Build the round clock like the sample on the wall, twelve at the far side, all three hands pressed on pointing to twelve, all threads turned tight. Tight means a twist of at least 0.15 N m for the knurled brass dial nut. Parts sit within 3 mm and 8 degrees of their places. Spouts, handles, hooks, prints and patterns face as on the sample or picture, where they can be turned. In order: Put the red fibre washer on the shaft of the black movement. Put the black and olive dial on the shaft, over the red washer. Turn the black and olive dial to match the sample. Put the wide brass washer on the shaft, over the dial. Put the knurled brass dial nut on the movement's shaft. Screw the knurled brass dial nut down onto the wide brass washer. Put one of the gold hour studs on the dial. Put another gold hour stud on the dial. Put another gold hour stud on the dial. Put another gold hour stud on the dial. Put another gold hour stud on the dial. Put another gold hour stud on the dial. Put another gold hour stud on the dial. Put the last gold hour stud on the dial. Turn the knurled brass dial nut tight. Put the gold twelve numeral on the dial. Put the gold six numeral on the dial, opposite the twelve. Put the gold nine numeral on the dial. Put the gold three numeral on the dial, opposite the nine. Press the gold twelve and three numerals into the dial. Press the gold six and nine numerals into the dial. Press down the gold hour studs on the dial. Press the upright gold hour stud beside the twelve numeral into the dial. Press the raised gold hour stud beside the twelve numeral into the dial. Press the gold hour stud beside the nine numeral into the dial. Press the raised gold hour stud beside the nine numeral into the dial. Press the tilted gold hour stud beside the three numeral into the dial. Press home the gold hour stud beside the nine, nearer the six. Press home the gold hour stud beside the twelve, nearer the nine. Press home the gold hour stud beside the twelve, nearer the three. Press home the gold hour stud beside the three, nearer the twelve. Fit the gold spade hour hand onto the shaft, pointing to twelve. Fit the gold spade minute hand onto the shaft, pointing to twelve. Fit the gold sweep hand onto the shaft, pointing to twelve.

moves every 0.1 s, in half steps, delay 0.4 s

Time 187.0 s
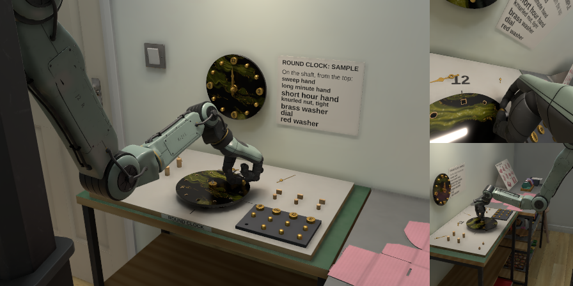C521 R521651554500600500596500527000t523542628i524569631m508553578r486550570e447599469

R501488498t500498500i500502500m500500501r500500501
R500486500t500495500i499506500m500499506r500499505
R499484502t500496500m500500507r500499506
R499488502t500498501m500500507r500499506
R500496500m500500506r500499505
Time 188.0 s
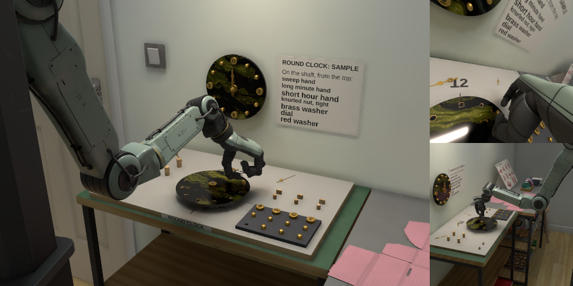C521 R521647554500600500596500527007t522537629i523576631m508552588r486548579e447599470

R513500422
R516502414
R517502412
R515502411
R514502413
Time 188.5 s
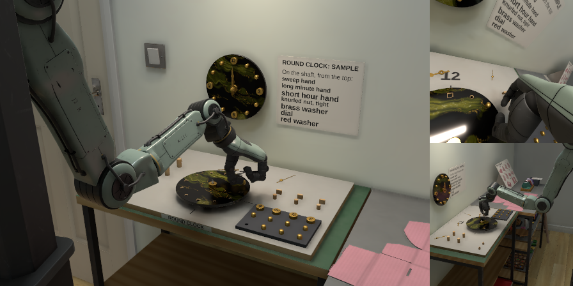C521 R524647541500600500596500527007t522537629i523576631m508552589r486548579e444602461

R517502412
R516500414
R514502425
R511502437
R508500454498500499500
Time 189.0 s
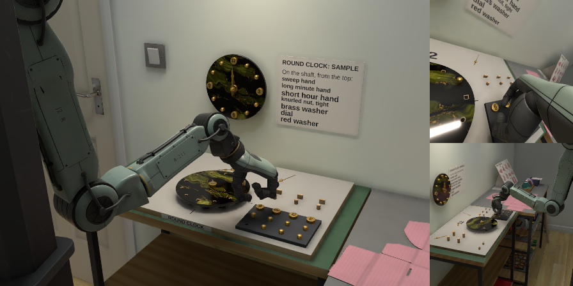C521 R528647515500600500596500527007t522537629i523576631m508552589r486548579e437605448

R505500473
R503500488
hold
hold
hold
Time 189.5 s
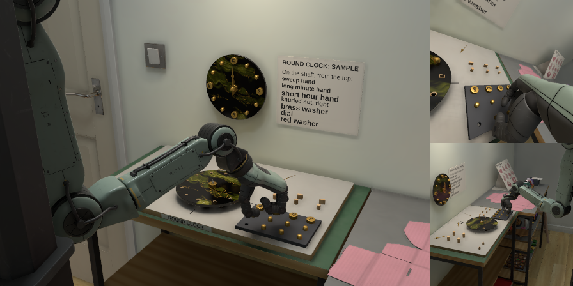C521 R531647502500600500596500527007t522537629i523576631m508552589r486548579e433606442

R500510500
R500520500
R498524499
R500524500
R500522500
R500516500
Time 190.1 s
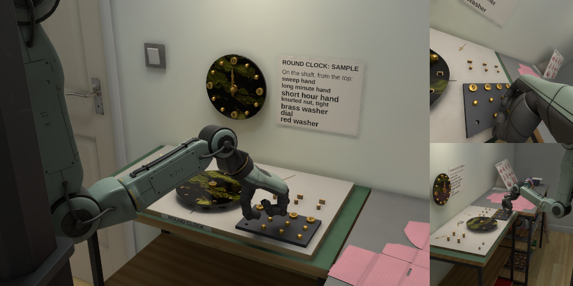C521 R531650501500600500596500527007t522537629i523576631m508552589r486548579e432606442

R500510500
R500506500
hold
hold
hold
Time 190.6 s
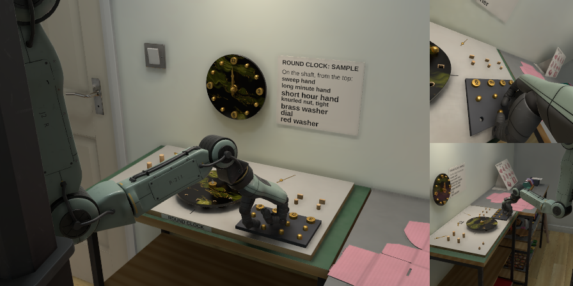C521 R531655501500600500596500527007t522537629i523576631m508552589r486548579e432606441

Rt500503500i501496500
Rt500505500i501494500
hold
Ri501494500
Rt500502500i501495500
Rt500503500i501495500
Rt500500499i500498499
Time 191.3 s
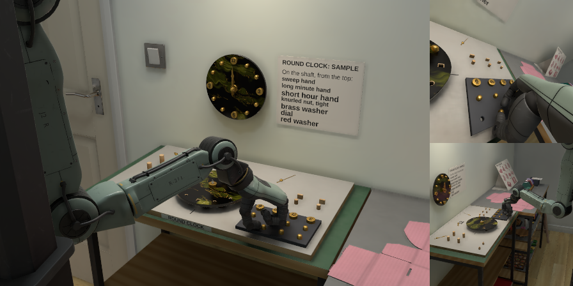C521 R531655501500600500596500527002t522541629i524571631m508552589r486548579e432606441

Rt500503497i500497497m500500497r500500497
Rm500499496r500500496
Rt501505498i501495498
R500496500t501504499i501496499m500500496r500500497
R500490500r500501497
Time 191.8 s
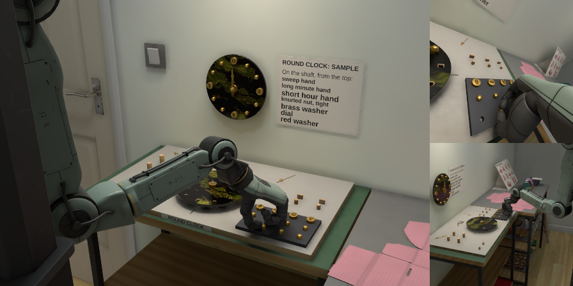C521 R531655501500600500596500527000t522541630i525567632m508552589r486548579e432606441

R500478500i500497498m500501497
R500460500
R495450516
R492452542
R487466566
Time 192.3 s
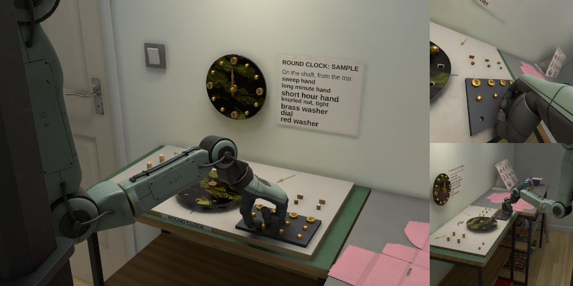C521 R531652501500600500596500527000t522541629i525567632m508552583r486549573e432606441

R484486583
R482498589
R481500591t500504498i501496498
R480500590m500500499r500500499
R481500588t500505498i501495498m500501498r500501498
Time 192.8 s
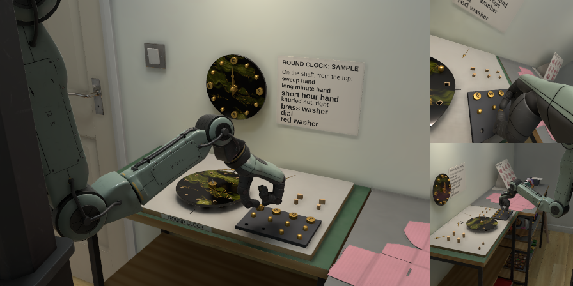C521 R529642512500600500596500527000t522541629i524567631m508552582r486549573e437605447

R482498589m500501497r500501497
R481498591
R481500591m500500498
R482500589
R482502582
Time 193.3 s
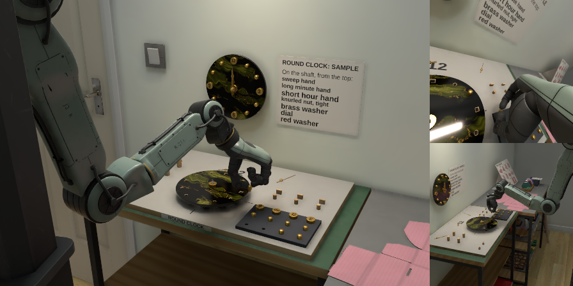C521 R523643537500600499596500527000t522542629i525567631m508553581r486550572e444602460

R485508570
R491514548
R497518521
R498516503
Rt501504499i501496498
